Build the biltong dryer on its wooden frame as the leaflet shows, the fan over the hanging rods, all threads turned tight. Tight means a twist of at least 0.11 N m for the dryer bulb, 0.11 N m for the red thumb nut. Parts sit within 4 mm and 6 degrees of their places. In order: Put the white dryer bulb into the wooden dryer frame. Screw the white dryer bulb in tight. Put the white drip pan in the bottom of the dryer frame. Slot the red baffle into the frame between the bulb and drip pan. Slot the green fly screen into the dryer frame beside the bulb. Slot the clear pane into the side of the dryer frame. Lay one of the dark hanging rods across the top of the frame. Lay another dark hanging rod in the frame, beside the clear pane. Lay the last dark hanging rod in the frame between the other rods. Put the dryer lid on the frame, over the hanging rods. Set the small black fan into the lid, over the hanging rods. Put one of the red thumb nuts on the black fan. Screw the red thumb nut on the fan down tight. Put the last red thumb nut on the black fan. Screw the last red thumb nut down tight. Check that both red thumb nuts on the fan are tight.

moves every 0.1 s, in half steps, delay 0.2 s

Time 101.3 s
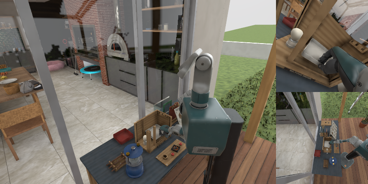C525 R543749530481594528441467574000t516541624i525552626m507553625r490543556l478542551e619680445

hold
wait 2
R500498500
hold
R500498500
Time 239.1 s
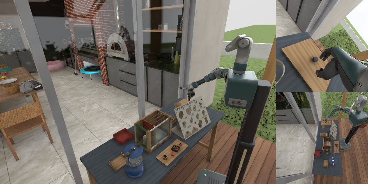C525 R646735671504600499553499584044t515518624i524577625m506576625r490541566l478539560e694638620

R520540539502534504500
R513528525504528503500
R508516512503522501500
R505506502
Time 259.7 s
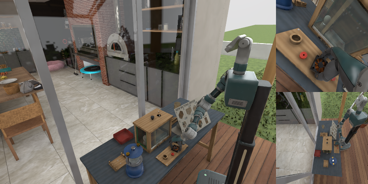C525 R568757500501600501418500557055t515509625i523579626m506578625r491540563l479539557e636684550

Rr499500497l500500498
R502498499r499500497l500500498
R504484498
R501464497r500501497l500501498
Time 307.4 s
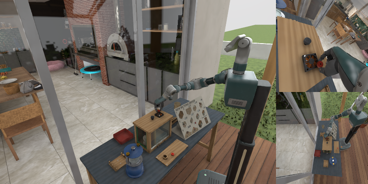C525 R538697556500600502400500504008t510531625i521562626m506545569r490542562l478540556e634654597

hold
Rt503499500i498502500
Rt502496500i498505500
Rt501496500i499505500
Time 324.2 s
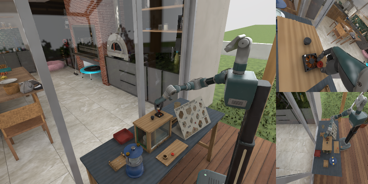C525 R538698555500600502400500504001t502536624i529559625m506545569r490542562l478540556e634654597

Rt509505499i495493498
Rt509505498i494493497
Rt510505498i494492497
Rt511506498i494492497
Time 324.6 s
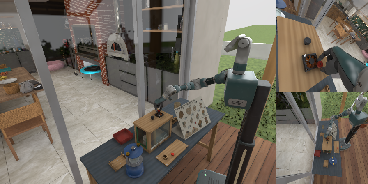C525 R538697556500600502400500504004t505534624i526561626m506545569r490542562l478540556e634654597

Rt511507498i494491497
Rt510509497i495491497
Rt509510497
Rt504500500i498500500
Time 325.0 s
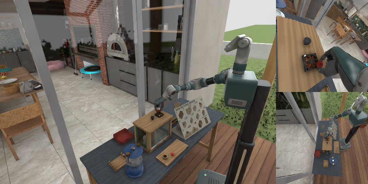C525 R538698556500600502400500504009t514530625i517564626m506545569r490542562l478540556e634654597

Rt503497500i499502500
Rt502495500i499504500
Rt499496499i501503499
Rt492499500i507501500
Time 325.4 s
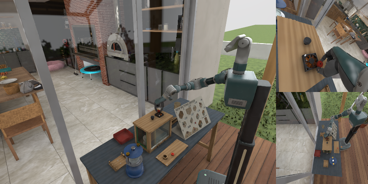C525 R538698555500600502400500504013t518527625i515566626m506545569r490542562l478540556e634654597

Rt485503500i512497500
Rt485507500i514494500
Rt491508499i509493499
Rt499509500i501492499
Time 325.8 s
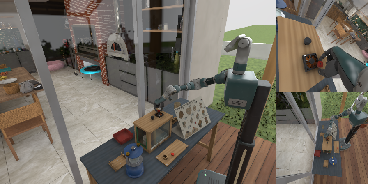C525 R538698555500600502400500504012t504528625i527565626m506545569r490542562l478540556e634654597

Rt505510499i495490498
Rt508510499i494490498
Rt508505500i495493498
hold
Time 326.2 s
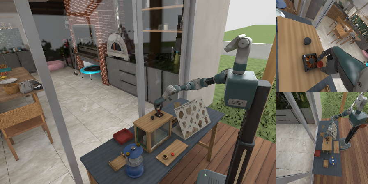C525 R538698555500600502400500504000t503536624i528558625m506545569r490542562l478540556e634654597

Rt509505499i495493497
Rt509505498i494493497
Rt510506498i493493497
Rt511507497i494492497
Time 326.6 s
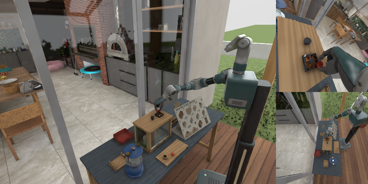C525 R538697555500600502400500504005t507533625i524561626m506545569r490542562l478540556e634654597

Rt510508497i494491497
Rt509510497
Rt508510497
Rt504499500i499502500
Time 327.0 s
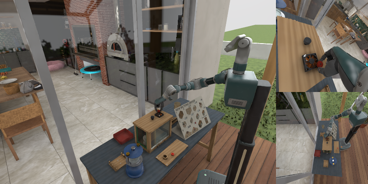C525 R538698556500600502400500504009t514530625i516563626m506545569r490542562l478540556e634654597

Rt503496500i499505500
Rt502496500
Rt495497500i504503500
Rt488501500i511499500
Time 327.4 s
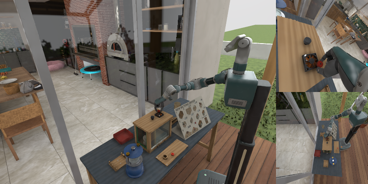C525 R538698556500600502400500504015t517526625i515567626m506545569r490542562l478540556e634654597

Rt484505500i514495500
R501500497t488508499i511493499
Rt496509499i504492499
Rt504510499i498491498
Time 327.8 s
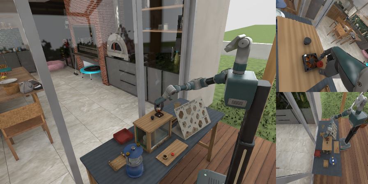C525 R538698556500600502400500504010t502530625i529563626m506545569r490542562l478540556e634654597

Rt508510499i495490498
Rt509506500i495492498
Ri495493498
Rt508505499i494493497
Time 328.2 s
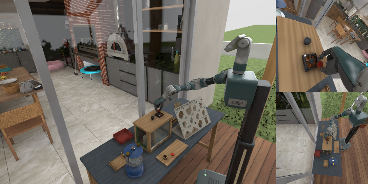C525 R538698556500600502400500504001t504536624i528559626m506545569r490542562l478540556e634654597

Rt509505498i494493497
Rt510505498i494493497
Rt511506498i494493497
Rt511508498i494492497
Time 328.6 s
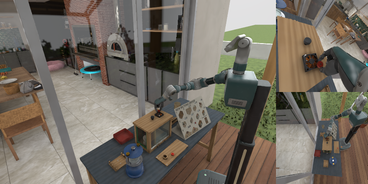C525 R538698555500600502400500504006t506532624i524561626m506545569r490542562l478540556e634654597

Rt511509497i495491497
hold
Rt505500500i498501500
Rt504497500i499504500
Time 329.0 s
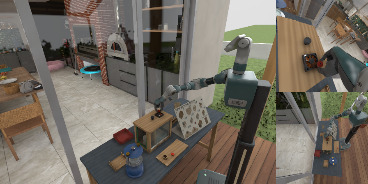C525 R538698556500600502400500504009t514530624i516563626m506545569r490542562l478540556e634654597

Rt503496500i499505500
Rt499497500i502503500
Rt491499500i508501500
Rt485504500i513496500
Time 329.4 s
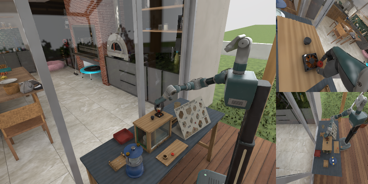C525 R538698555500600502400500504016t516526625i516568626m506545569r490542562l478540556e634654597

Rt485507500i513493500
Rt492508499i507492499
Rt501509499i500491498
Rt507511499i495490498
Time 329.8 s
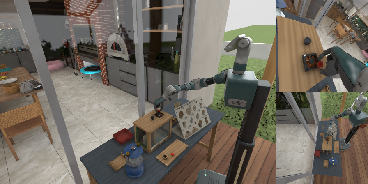C525 R538698556500600502400500504005t500532624i530560625m506545569r490542562l478540556e634654597

Rt508510499i494490498
Rt508506500i495493498
Rt509505499i495493497
Rt510505499i495493497
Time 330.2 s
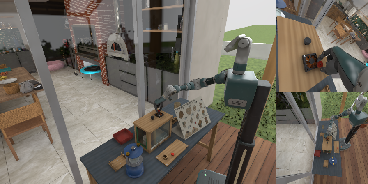C525 R538698555500600502400500504002t503535625i527559626m506545569r490542562l478540556e634654597

Rt510505498i494493497
Rt511506498i493493497
Rt512507498i493493497
Rt513508498i494493497
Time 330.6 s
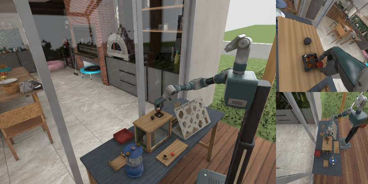C525 R538698555500600502400500504007t506532624i521561626m506545569r490542562l478540556e634654597

Rt513509497
hold
Rt508506499i499495499
Rt508500500i499502500
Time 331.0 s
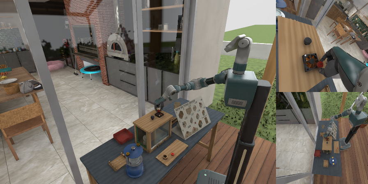C525 R538698556500600502400500504009t510530624i516562625m506545569r490542562l478540556e634654597

Rt508496500i499506500
Rt505496500i499505500
Rt501497500
hold
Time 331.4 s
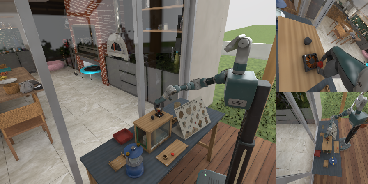C525 R538698556500600502400500504016t517525624i515568625m506545569r490542562l478540556e634654597

Ri500501500
Ri501500500
Rt499500500i500501500m500499503r500499501l500500501
Rt498500500m500499504r500500502l501499503
Rm500499504
R501488497t499499500i500501500m500499503r500500502
R501468497m500500502
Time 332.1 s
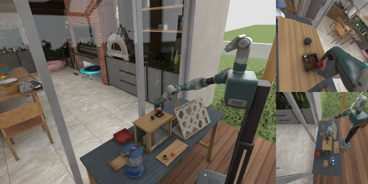C525 R538698556500600502400500504017t516525624i515569626m506544572r490541563l479539558e634654597

R504456491t500496500i500504500e491478509
R511462481r500499501
R520474461499500498500
R532486439
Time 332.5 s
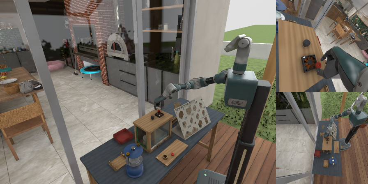C525 R538692555500600502400500504020t515523624i515572626m506544574r490541565l479539559e633651598

R541494417r500500501
R547504402
R545512394499500498500
R542524392e477526455
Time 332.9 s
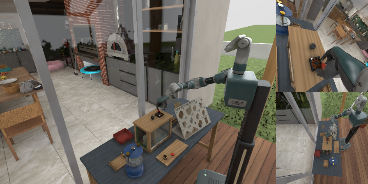C525 R546689540500600501400500504023t515521624i515573626m506544575r490540566l479539559e631654595

R534534391
R527542394
R521550395
R517556397499500498500
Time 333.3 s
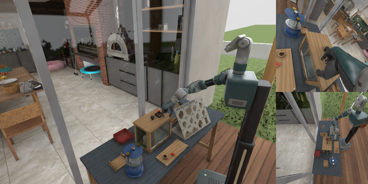C525 R553694521501600501400501504023t515521624i515573626m506544575r490541566l479539559e626660584

R515562401e484532429
R513568406e490530431
R512580418e499532436
R511592429e508536440
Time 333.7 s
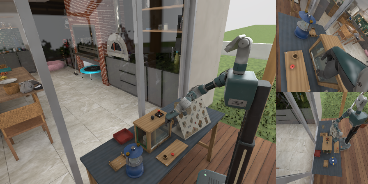C525 R556706500502600501400502504023t515521624i515573626m506544575r490541566l479539559e623667569

R510600444e513534446
R508606458e519532453
R504608473e520530461
R504608485498500501500e521528467
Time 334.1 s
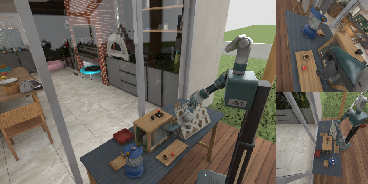C525 R558725487502600501400502504023t515521624i515573626m506544575r490541566l479539559e625674557

R502594495e518522473
R504574498
R502546499
R503522501
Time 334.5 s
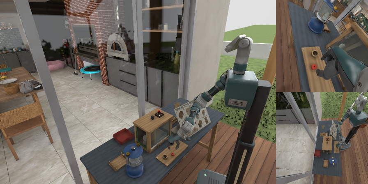C525 R558745484502600500400502504023t515521624i515573626m506544575r490541566l479539559e629679551

R500504500500500500500
hold
hold
hold
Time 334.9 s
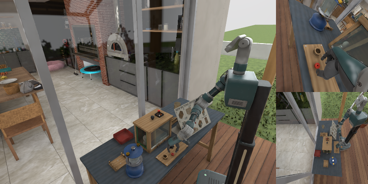C525 R558750484502600500400502504023t515521624i515573626m506544575r490541566l479539559e629679550

hold
R503500501
hold
R501500502
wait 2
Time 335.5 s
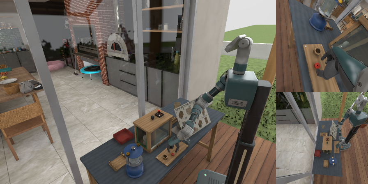C525 R558750484502600500400502504023t515521624i515573626m506544575r490541566l479539559e629679550

hold
R502514499501500502500
R504528498
R504536498
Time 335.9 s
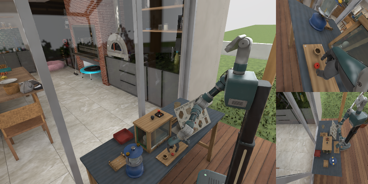C525 R558752485501600501400501504023t515521624i515573626m506544575r490541566l479539559e630680550

R501530497
hold
R502506499
hold
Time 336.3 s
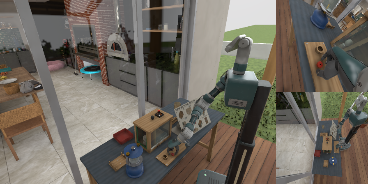C525 R558757484501600501400501504023t515521624i515573626m506544575r490541566l479539559e631681547

Rt500504500i500494500
hold
Rt500504500i500494500
Rt500504500i500494500
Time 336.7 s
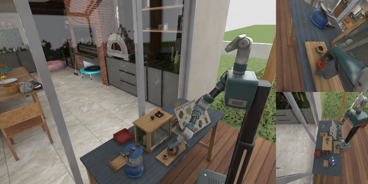C525 R558757484501600500400501504018t515523624i515569626m506544575r490541566l479539559e631681547

Ri500494500
Rt499503500i500494500
Rt500504500i501493500
Rt500503499i500495498m500500499r500500499
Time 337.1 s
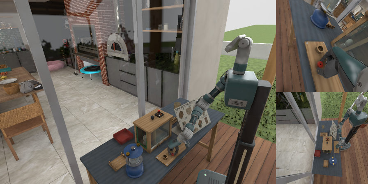C525 R558757484501600500400501504012t515526624i515563626m506544575r490541566l479539559e631681547

Rt501508498i501492497m500500497r500500497l500500498
Rt501509498i501492497
Rt501510498i501492498m500500497r500500497l501500497
Rm500500497r500500497
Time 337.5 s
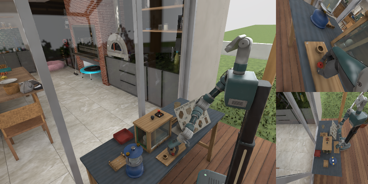C525 R558757484501600501400501504011t515527624i515561625m506544572r490541564l479539558e631681547

Rm500500497l501501497
Rm500500497r500500497
hold
R502490499m500500497r499500497l500500498
R502474499
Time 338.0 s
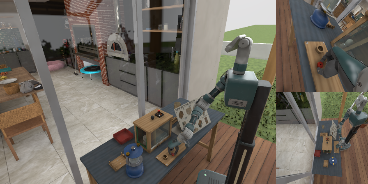C525 R558757484501600501400501504011t515527624i515562626m507544568r491540560l479540555e631681547

R502454499e489488519
R501440497t502509498m500500497r500501498l500501498e486484525
R501422497e482482527
R502408499e483482529
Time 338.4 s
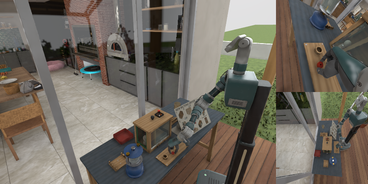C525 R558749484501600500400501504011t515527624i515562626m507544566r490540558l479540552e629679551

R500394504e480476532
R498392514m500501499r500502499l500501499e480472535
R497394529e481468541
R493398539e483468547
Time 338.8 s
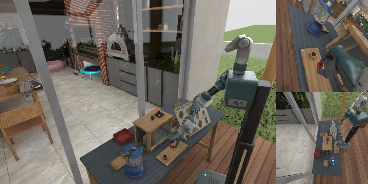C525 R558731485501600500400501504011t515527624i515562626m507544564r490541557l479541551e626675557

R490404552e486466552
R489410562e490464555
R484418571e494462559
R478426576e497462560
